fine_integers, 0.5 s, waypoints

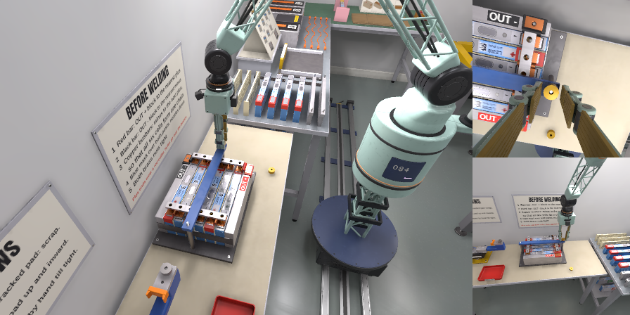R 240 -727 183, 0 0 -100, -100 -7 0, 39. Camera 1043 -472 904, -70 -17 -70, -24 97 0
23998,-72705,18299,22963,-21400,-3,3878

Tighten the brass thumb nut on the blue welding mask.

24001,-72727,18294,22875,-21499,-1,0
